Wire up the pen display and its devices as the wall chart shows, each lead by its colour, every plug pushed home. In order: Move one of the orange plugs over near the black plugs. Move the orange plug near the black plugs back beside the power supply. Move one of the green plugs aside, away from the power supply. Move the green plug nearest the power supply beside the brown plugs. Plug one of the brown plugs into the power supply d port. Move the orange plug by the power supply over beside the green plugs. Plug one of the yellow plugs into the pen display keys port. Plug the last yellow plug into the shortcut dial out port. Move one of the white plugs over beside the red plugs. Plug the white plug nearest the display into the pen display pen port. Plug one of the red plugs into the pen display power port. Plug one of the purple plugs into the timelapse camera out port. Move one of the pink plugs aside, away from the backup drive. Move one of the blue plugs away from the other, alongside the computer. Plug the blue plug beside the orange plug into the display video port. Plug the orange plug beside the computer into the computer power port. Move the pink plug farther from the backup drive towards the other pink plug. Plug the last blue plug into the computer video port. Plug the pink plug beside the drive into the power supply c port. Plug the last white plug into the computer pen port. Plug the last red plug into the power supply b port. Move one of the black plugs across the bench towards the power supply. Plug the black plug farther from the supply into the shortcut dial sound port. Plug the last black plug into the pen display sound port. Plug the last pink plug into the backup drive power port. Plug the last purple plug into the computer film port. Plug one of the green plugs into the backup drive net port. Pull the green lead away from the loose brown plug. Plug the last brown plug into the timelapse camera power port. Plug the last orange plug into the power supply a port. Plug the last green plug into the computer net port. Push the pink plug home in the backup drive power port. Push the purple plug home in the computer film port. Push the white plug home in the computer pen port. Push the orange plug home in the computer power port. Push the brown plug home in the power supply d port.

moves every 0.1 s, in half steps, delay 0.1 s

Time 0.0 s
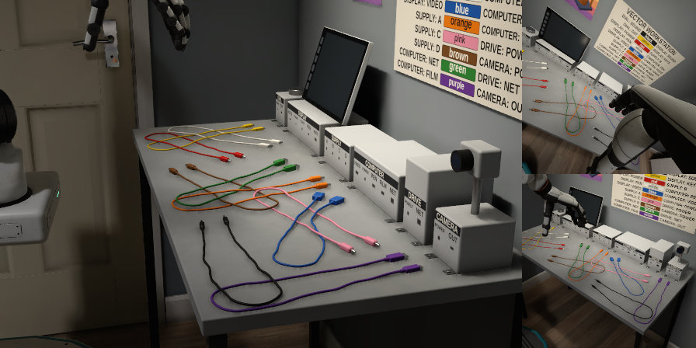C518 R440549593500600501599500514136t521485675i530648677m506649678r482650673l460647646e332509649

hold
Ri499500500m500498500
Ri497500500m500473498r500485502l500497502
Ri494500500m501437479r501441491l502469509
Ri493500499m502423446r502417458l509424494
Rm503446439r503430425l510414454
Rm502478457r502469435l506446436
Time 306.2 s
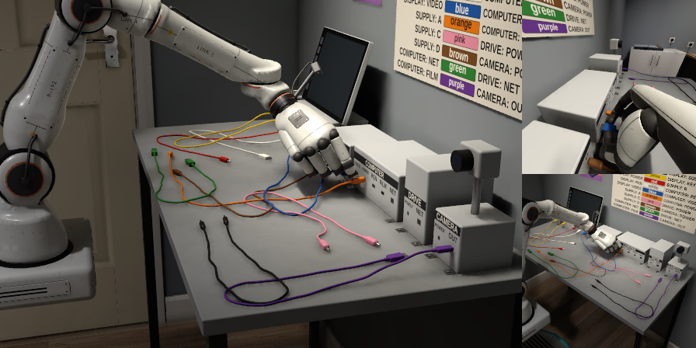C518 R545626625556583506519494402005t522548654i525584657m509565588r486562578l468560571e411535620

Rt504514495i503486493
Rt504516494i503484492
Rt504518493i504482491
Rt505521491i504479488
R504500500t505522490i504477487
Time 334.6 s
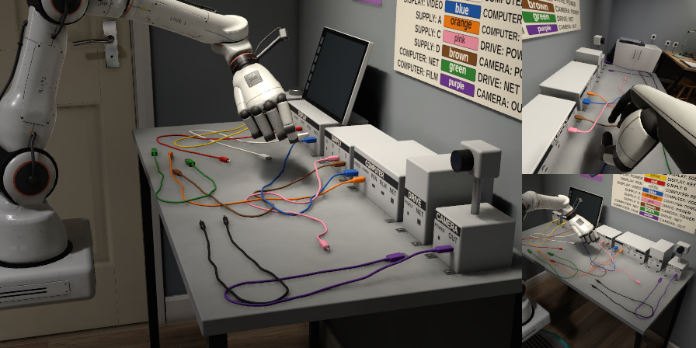C518 R514613647543590500498501400011t524544654i525590657m509562605r486557593l470555585e402533625

R462496502499564503500
R469498501499556503500
R482500501499532503500
hold
R499500498500502500500
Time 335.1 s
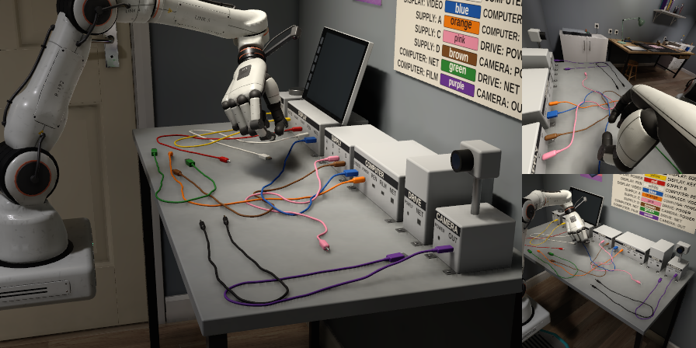C518 R506612647538591482456500410011t524544654i525590657m509562605r486557593l470556585e411538631

hold
hold
B500502500
B500510500
B500523500
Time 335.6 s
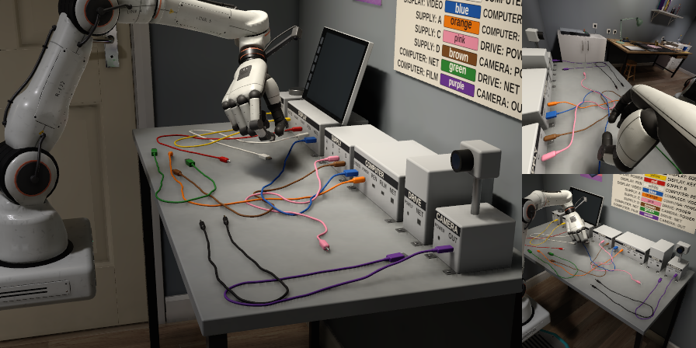C518 R506612648538591481455500411011t524544654i525590657m509562605r486557593l470556585e410538633

B500538500
B500549500
B499556501
B499559501
B500558500
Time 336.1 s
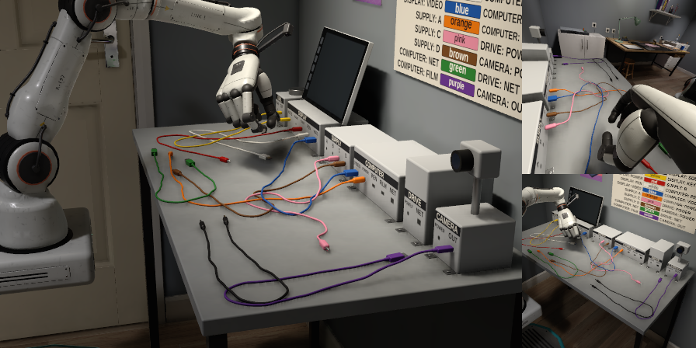C518 R500612671538591482455500411011t524544654i525590657m509562605r486557593l470556585e404538659

B500551500
B500542501
B500529501
B500516500
hold
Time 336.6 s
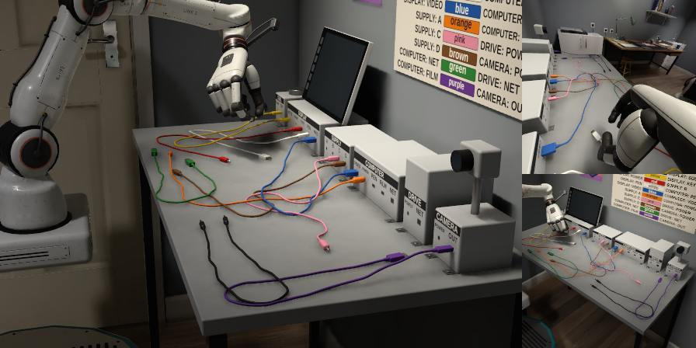C518 R495612694538591481455500411011t524544654i525590657m509562605r486557593l470556585e399538678

hold
hold
hold
R500522500500526500500
R503546501500552500500
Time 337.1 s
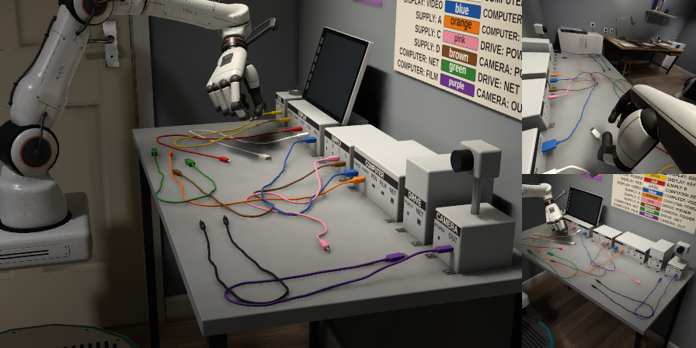C518 R494612694537591481453500412011t524544654i525590657m509562605r486557593l470556585e402540679

R505552502500552500500
R504538500500542500500
R501520497500524500500
hold
R497498499
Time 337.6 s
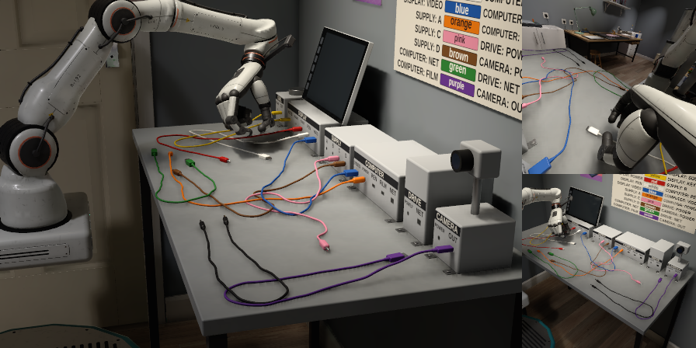C518 R495622694527591468425499434011t524544654i525590657m509562605r486557593l470556585e414549684

hold
R502502495502502499500
R512518480504512500500
R520536466506520499500
R520542469506518499500
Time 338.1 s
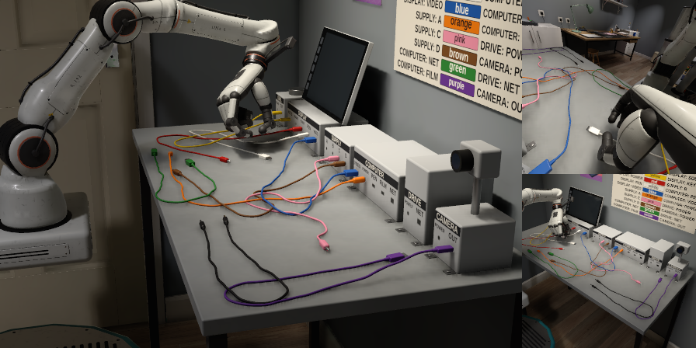C518 R497625691526591468421501439011t524544654i525590657m509562605r486557593l470556585e418551683

R513538477504512500500
R505530488504506500500
R502524495
R499516498
R497512499
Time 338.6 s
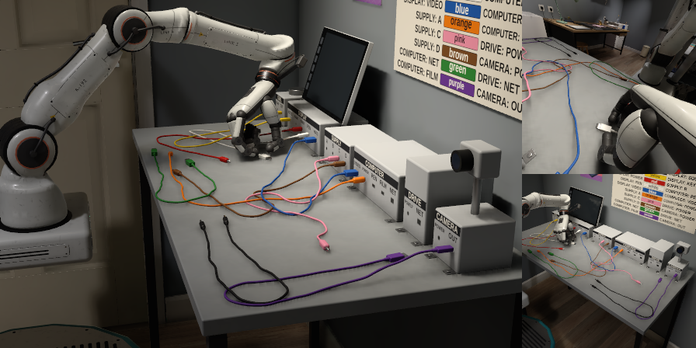C518 R499634687523592469416503446011t524544654i525590657m509562605r486557593l470556585e421554682

hold
R499504498
hold
hold
Rt500504500i500496501
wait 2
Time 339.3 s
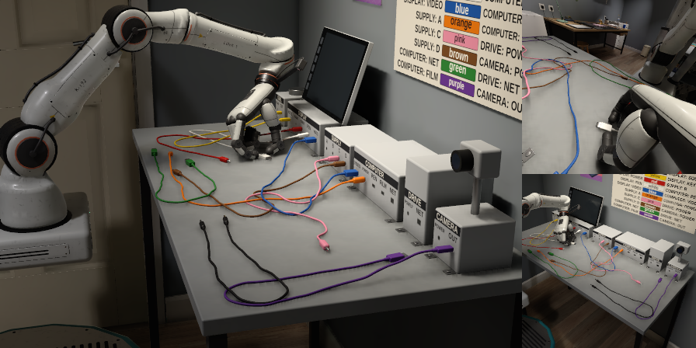C518 R499635687523592469416503445008t525546654i525588656m509562605r486557593l470556585e421554682

Rt500503501i501496501
hold
Ri500496501
Rt499499500i499500500
Rt500505497i500494497m500500498r500500499l500500498
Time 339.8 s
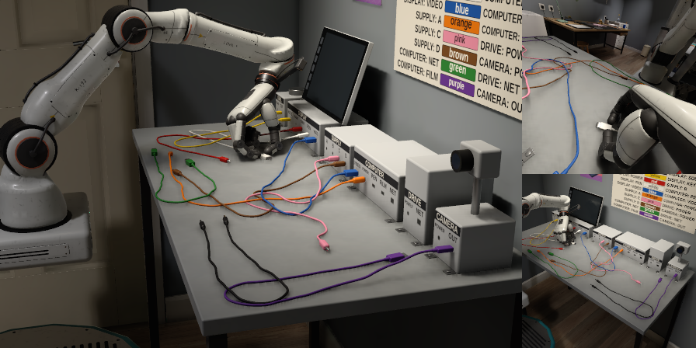C518 R499635687523592469416503445002t525549654i526583656m509562605r486557593l470556585e421554682

Rt501513493i502487493m500500495r500500496l500500496
Rt503519491i504481490l501500496
Rm500500495r500500496l501501496
Rt502519491m500500496r500500496l501501496
Rt501519491i500482490m500500496r500500496
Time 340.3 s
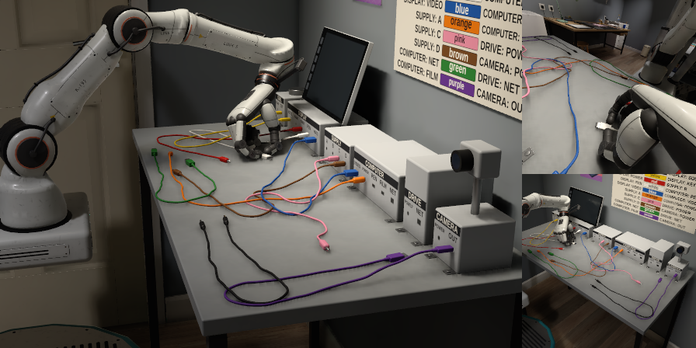C518 R499635688523592469416503445000t526551653i530582656m509562598r486557588l470556579e421554682

Rm500500496r500501496l500501497
Ri502481490m500500496r499501496l500501497
Rm500500496r499501496l500501497
R502484483499502498500m500501496r499501496l500501497
R508458459497504499500
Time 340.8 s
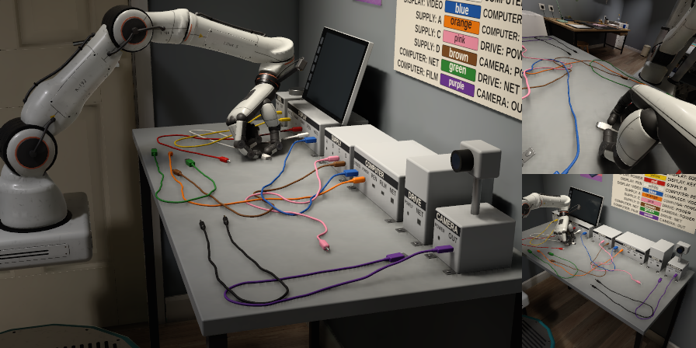C518 R500634686523592469416503446000t525550654i526582656m509562592r486558582l469558574e421553682

R514448433497506499500m500502497r500502498l500501498
R518460415496508497500t503518491i504483490
R519476408496510497500t503520490i504481489r500502499l500501499
R518482406497510499500r499502499
R517486405497508499500t502519491i500481489
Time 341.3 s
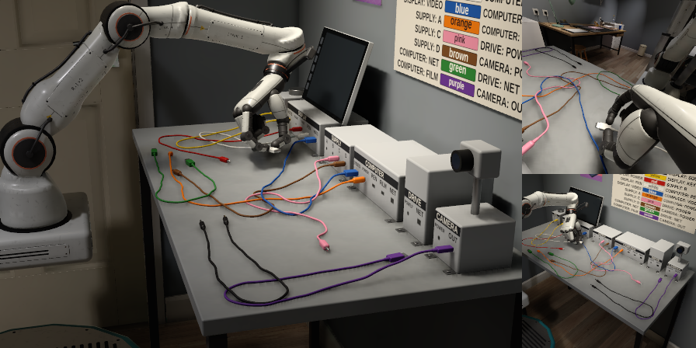C518 R505625665522591465412503452001t524551654i526582657m509564589r486560579l469560572e422550673

R516488403497506499500t503517492i503484491
R515492406497506499500t502514493i501486492r500501499
R515492406500508500500t502512494i500487493
R514492404500508500500t502515493i503486492
R514492404497506499500t502513494i502488494
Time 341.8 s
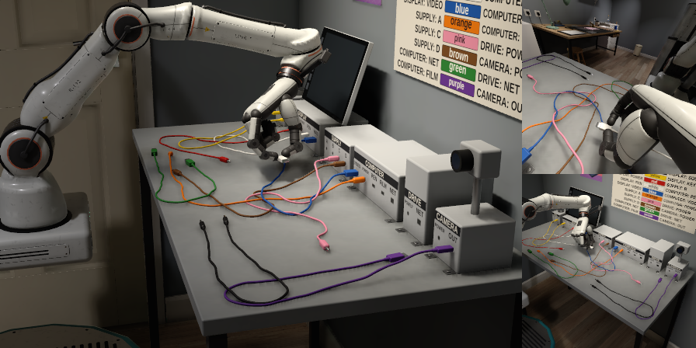C518 R509623639520591464409503458001t525550655i526582657m509564589r486561579l468560572e425551663

R509494432t502511495i502490495
Ri502489494
R499498498t502513494i503488493
R499498503t501511495i502490495
Rt501510495
